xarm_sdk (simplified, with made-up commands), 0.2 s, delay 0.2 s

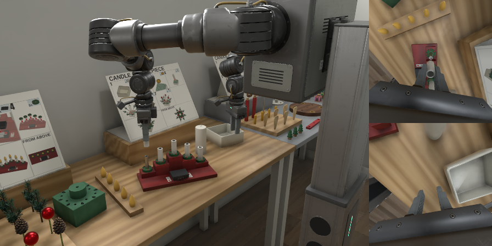R 379 -181 892, 0 0 -100, 88 -47 0, 32. L 504 236 962, 0 0 -100, 72 -69 -1, 19. Base. Camera -339 942 1432, 63 -69 -36, -74 -67 -2
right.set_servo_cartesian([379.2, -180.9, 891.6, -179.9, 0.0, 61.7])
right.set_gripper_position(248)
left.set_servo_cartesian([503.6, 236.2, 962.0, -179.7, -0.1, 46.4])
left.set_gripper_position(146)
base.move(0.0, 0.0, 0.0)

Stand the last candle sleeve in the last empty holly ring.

right.set_servo_cartesian([379.0, -180.3, 891.8, -179.9, 0.0, 61.7])
left.set_servo_cartesian([504.0, 236.3, 954.5, -179.9, 0.0, 46.3])
left.set_gripper_position(0)
